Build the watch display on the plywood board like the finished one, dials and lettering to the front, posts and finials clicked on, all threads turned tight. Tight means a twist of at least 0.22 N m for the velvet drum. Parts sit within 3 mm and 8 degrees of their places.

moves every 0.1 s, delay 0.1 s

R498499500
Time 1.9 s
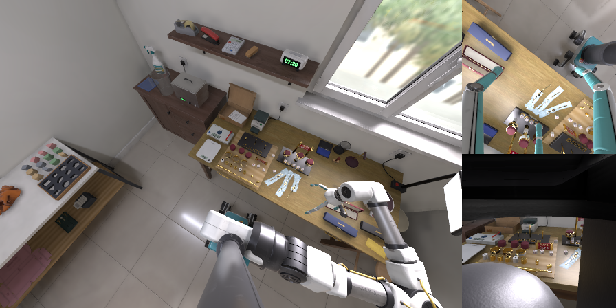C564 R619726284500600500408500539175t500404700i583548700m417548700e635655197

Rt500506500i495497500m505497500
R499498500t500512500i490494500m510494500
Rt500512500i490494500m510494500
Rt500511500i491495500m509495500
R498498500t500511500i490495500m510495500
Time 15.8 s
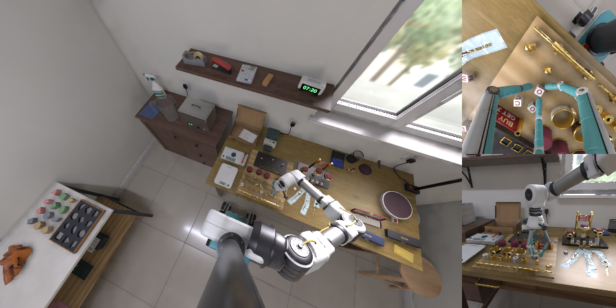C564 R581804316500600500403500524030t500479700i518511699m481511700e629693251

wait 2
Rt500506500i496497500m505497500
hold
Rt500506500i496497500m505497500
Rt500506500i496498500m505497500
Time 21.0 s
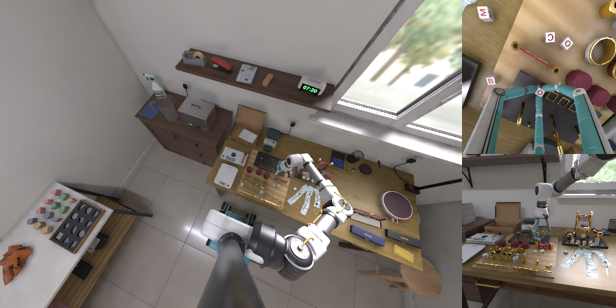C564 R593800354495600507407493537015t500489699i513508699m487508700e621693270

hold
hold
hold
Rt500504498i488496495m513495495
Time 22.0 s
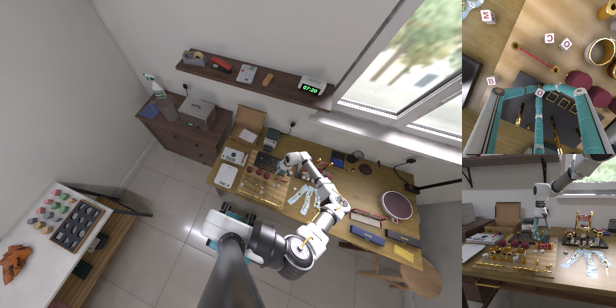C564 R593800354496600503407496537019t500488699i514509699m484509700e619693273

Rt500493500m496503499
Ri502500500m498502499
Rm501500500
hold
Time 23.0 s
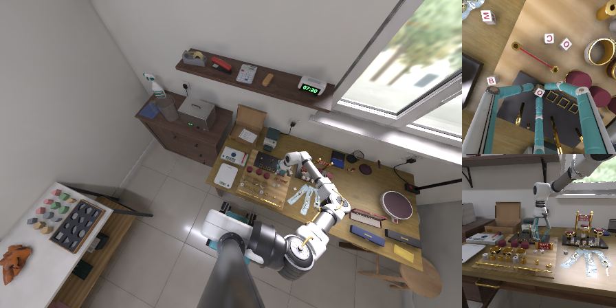C564 R593799354496600503407495537029t500479699i518510699m482510699e620693273

R524469498500487499500
R539471498500475498500
R550479498499465497500
R554498498498463497500
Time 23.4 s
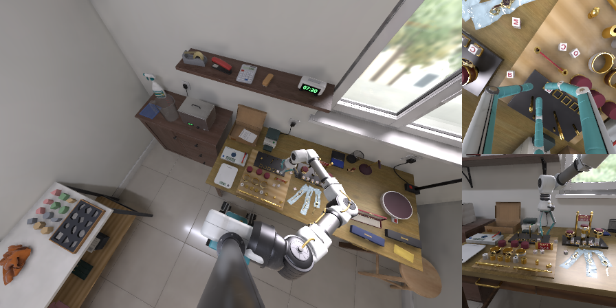C564 R602790354497600503402497520031t500478699i519511699m481511699e624688270

R551517498498467497500
R539528498499477498500
R526529498500485498500
R512520498
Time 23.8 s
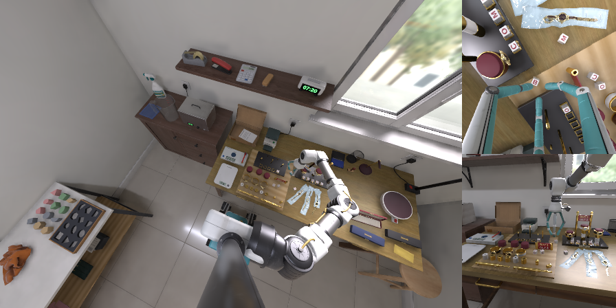C564 R619795353499600500401499485031t500478699i519511699m481511699e624687270

R504510499500497499500
R500502500
hold
hold
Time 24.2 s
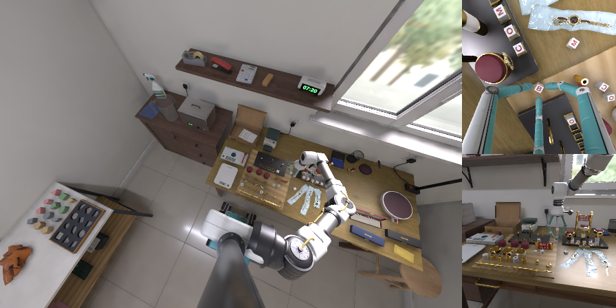C564 R621799353500600500402500480031t500478699i519511699m481511699e622689271

R498504500500498500500
R498509500500497500500
R498513500
R499512500
R499508499
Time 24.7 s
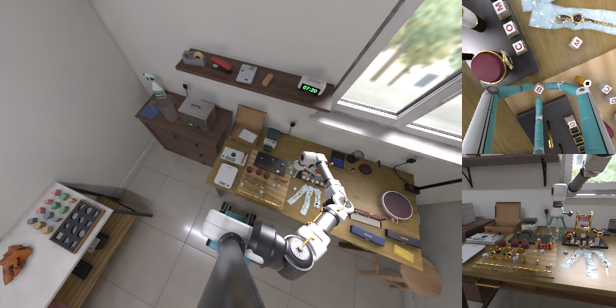C564 R621802353500600500402500478031t500478699i519511699m481511699e621691272

hold
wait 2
Rt500502500i498499500m502499500
Rt500504500i496498500m504498500
Rm504498500
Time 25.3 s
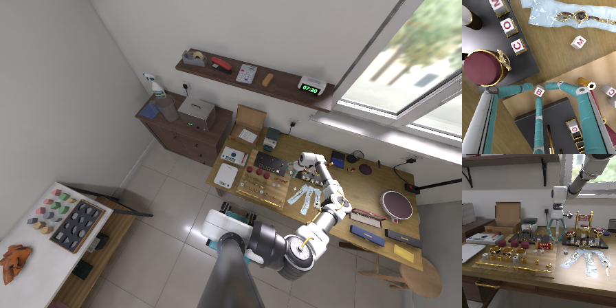C564 R621804353500600500403500478030t500479699i519511699m482510699e620692273

Rt500504500i496498500m504498500
Rt500504500i496498500m504497500
Rt500504500i496498500m504497500
Rt500504500i501500500m500500499
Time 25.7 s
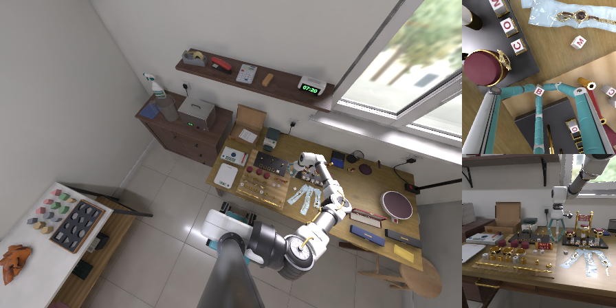C564 R621804353500600500402500478020t500484699i515509699m486508700e620692273

Rt500499500i499500499m502500499
Rt500503499i493496498m508496498
Rt500507497i487493496m513493496
Rt500509497i486493495m514493495
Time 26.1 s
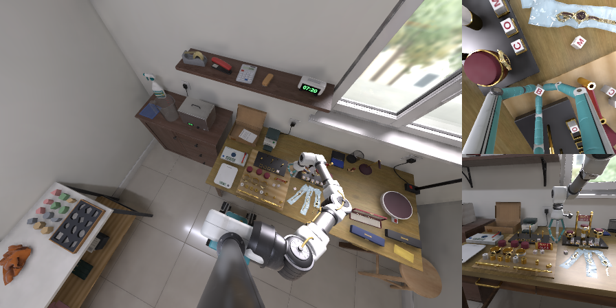C564 R621804353500600500402500478018t500485699i515508699m487507699e620692273

hold
hold
hold
R498493500501499500500
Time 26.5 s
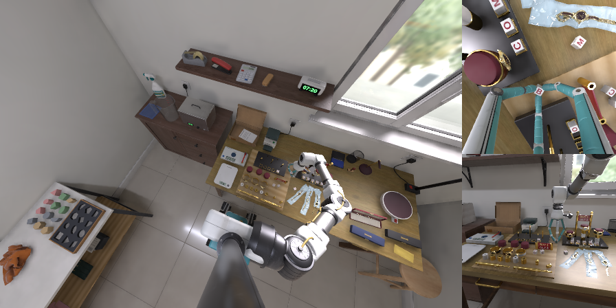C564 R621804353500600500402500478015t500487698i514507699m487506699e620692273

R496487500501496500500
R489479501502484500500
R479473501503470500500
R469468501504456500500
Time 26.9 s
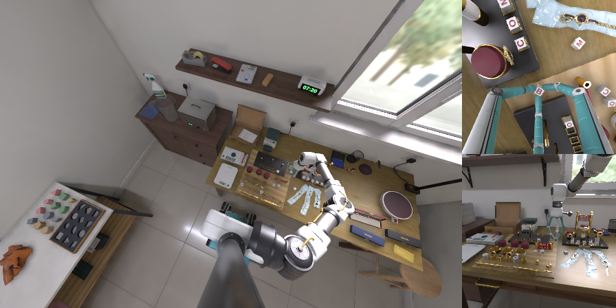C564 R619800354500600501405500468015t500487698i514507699m488506699e621690272

R463466501505446499500
R466472502505441498500
R470481501506439498500
R476490501506439497500
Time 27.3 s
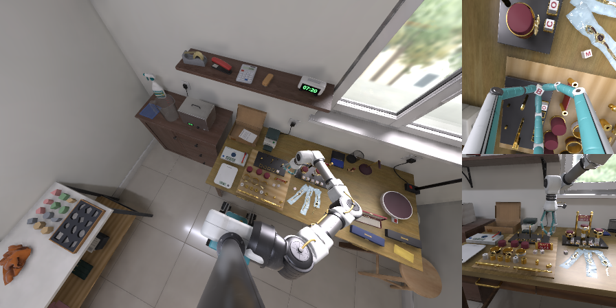C564 R608790355499600507442505419015t500487698i514507699m488506699e625685269

R479495500507439496500e504495496
R479498501507439495500
R478499500508439494500
R474502501508439493500t500507498m514495495
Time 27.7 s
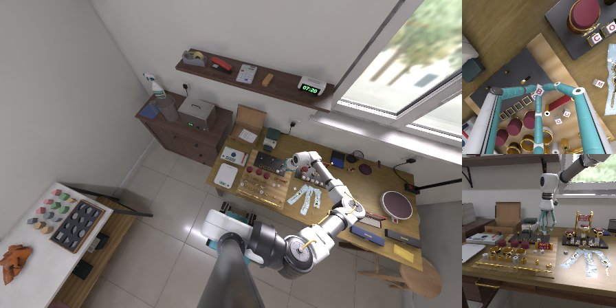C564 R601789356497599513510513401015t500487698i514507699m488506699e627684267

R470505501509439492500
R466508502509439491500
R464511502508442491500
R469515502507454492500
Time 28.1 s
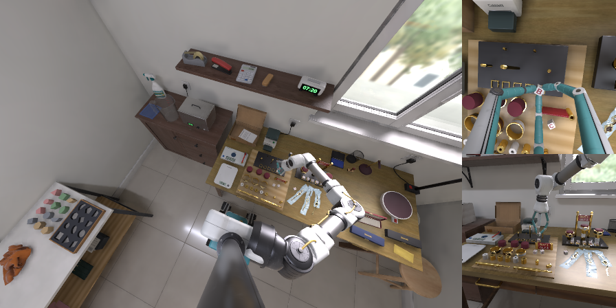C564 R591791357494598520573517434015t500487698i514507699m488506699e627684267

R478518501505470494500i486495495
R488514500503484497500
hold
hold
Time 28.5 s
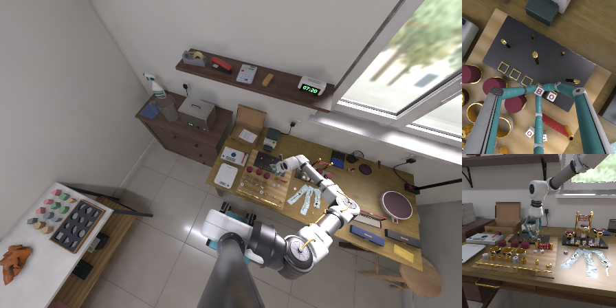C564 R584797358493597522592515464015t500487698i514507699m488506699e625687269

hold
hold
R499500500
R499501499500501500500
R498503499
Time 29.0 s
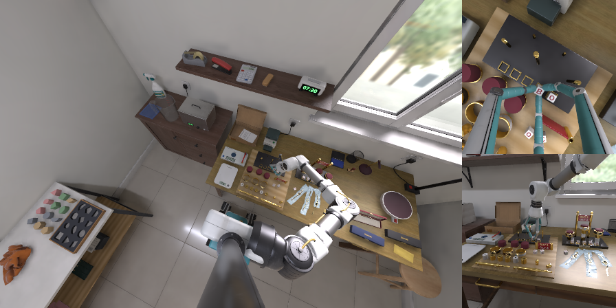C564 R584797358493597523593515465015t500487698i514507699m488506699e624687269

R498503499
R498503499
R499502498
hold
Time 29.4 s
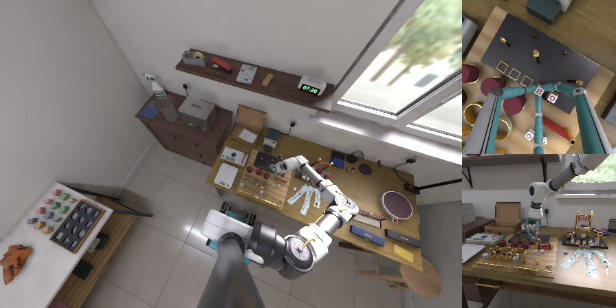C564 R584798358493597523592515465015t500487698i513507699m488506699e624688270

R500500498498500499500
R499499499496500498500
R498500502492500496500
R497500504489500495500t500506498i486495495m515495494
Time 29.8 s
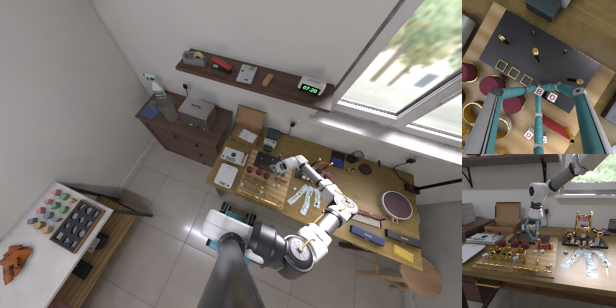C564 R584799357494598520592513464015t500487698i514507699m488506699e623688271

R497501505487500494500
R497501505487500494500
R497501504489500495500
R497500502492500496500
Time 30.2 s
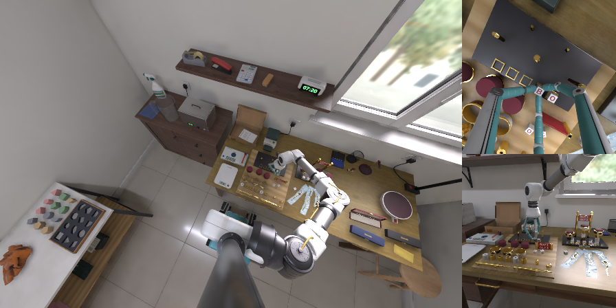C564 R584800358500600506593502463015t500487698i514507699m488506699e618688280

R498499501
hold
hold
hold
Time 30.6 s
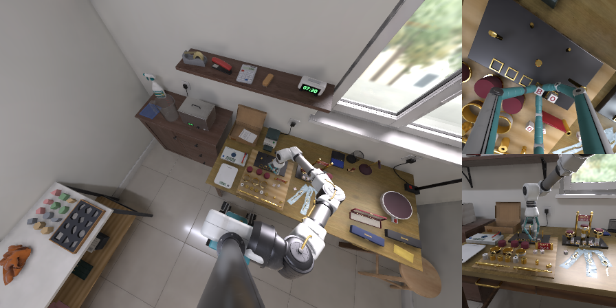C564 R584800358503600500593498463015t500487698i514507699m488506699e614688284

Rt500503500i493497498m508498498
Rt500501500i500500501m500500501
Rt500499500i501501500m499500500
Rt500498499i501501499m499501499
Rt500497499i501501499m499501499
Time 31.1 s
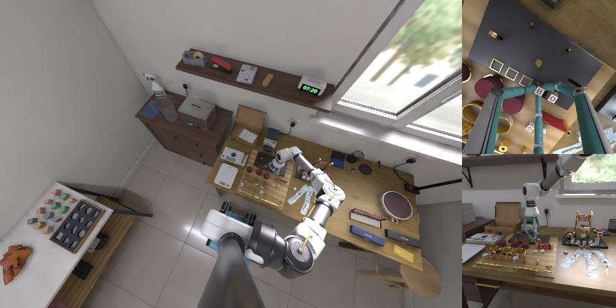C564 R584800358503600500593498463018t500487699i515508700m486507700e614688284

Rt500497500i502501500m498502500
Ri502501500
Rt500498501m497502500
Rt500498501
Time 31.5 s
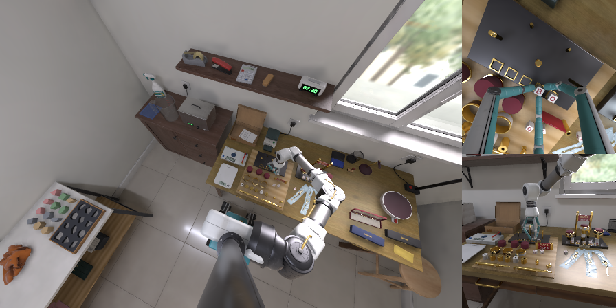C564 R584800358503600500593498463022t500483698i517509699m485508699e614688284

Rt500497501i500501500
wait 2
R499491499t500498500i501501500m499501500
R501482497500501500500
R509474490500507501500e517484488
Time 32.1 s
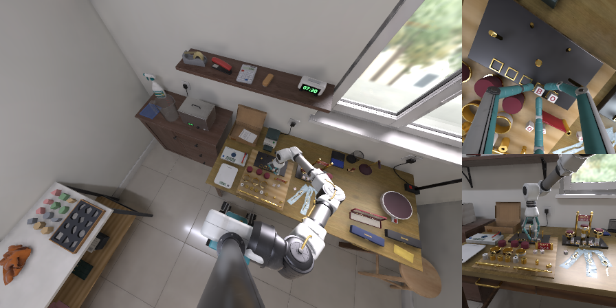C564 R584800358503600500593498463028t500480700i517510699m482510699e615688284

R519471480500515501500
R530476470501530501500
R538484461501543501500
R543494457500548501500
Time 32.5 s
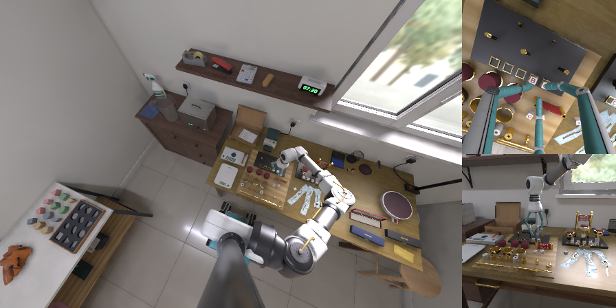C564 R590791353502600501586499449030t500478700i518511699m481511699e622682278

R545503455500546501500
R545510454500541501500
R545514455500536501500
R544515455500533501500
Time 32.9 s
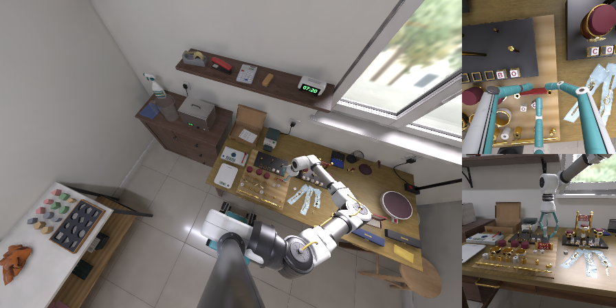C564 R605791338501600501547500412030t500478700i518511699m481511699e631680261

R543516457500530501500
R534518464499524500500
R524518475500517500500
R512513487500509500500
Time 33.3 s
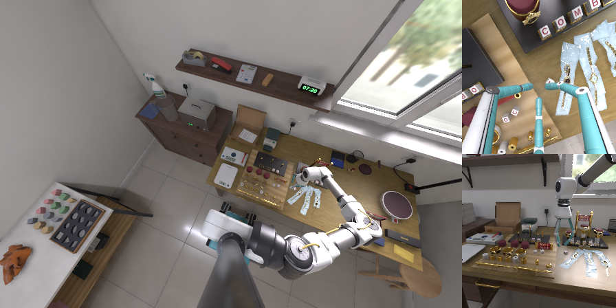C564 R619797324500600500513500401030t500478700i518511699m481511699e634680248

R505507494
hold
hold
hold
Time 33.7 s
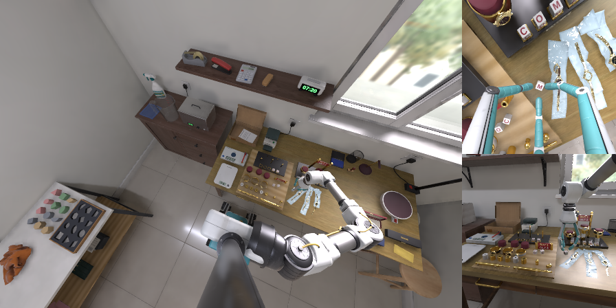C564 R622801321499600500505500400030t500478700i518511699m481511699e634681245

R500502500500494499500
R501506500500488499500
R501512500500488500500
R501515500500492500500
R500511499
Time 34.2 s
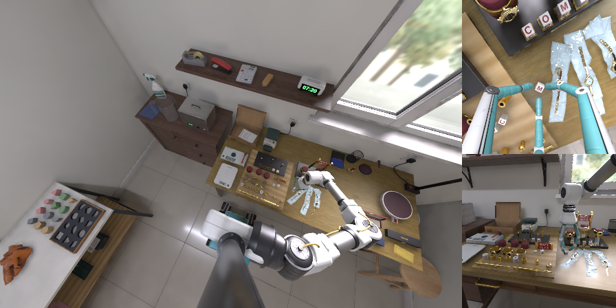C564 R623803321500600500515500401030t500478700i518511699m481511699e634682246

R499505500
hold
hold
hold
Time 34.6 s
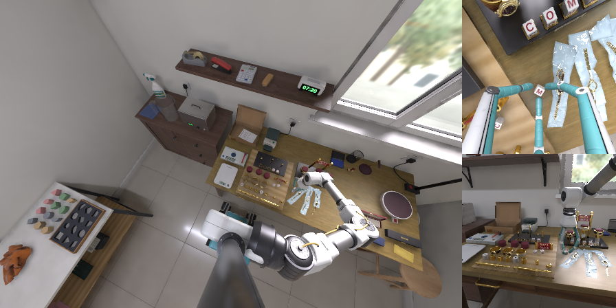C564 R623806321500600500518500402030t500478700i518511699m481511699e633684247

Rt500505500i496498500m504498500
hold
Rt500505500i497498500
Rt500505500i497497500m504498500
Rt500505500i496497500
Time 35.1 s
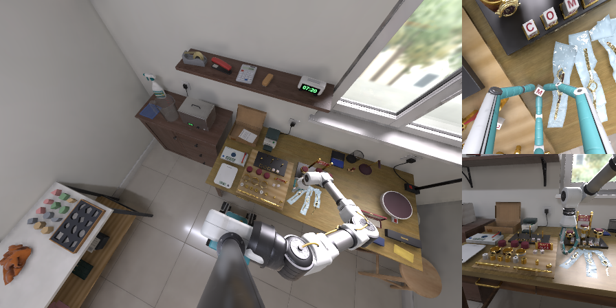C564 R623806321500600500518500402021t500484700i515509699m485509699e633684247

Rt500505500i500500501m499500500
R499499499t500502499i498499499m502499499
Rt500505498i492496497m508495497
Rt500508497i487493495m513493496
